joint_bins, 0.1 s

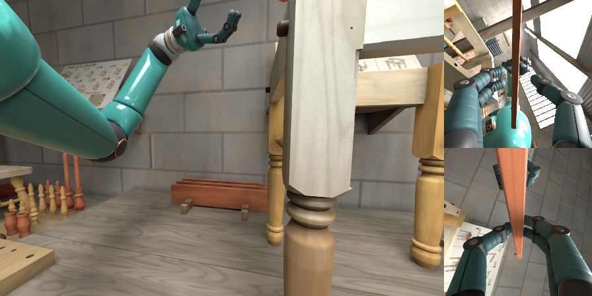R joints 129 50 -69 117 18 -29 68, 438 192 1287, 36 93 10, -45 7 89, 9, tips 0 -15 145, 12 12 146, -12 12 146. L joints 52 61 38 96 140 -80 125, 424 321 1271, 18 -97 17, -45 8 89, 40, tips 0 29 145, 12 -29 147, -12 -28 146. Torso joints 406. Base. Head 46 5. Camera 163 66 999, 69 71 -9, 72 -70 0

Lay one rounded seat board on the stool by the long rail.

128 128 128 128 128 125 128 0 128 128 129 128 128 128 128 127 127 129 129 127 127 127 127 126 82 128 128 128 128 128 128 128 128 128 128 128 128 128 128 128
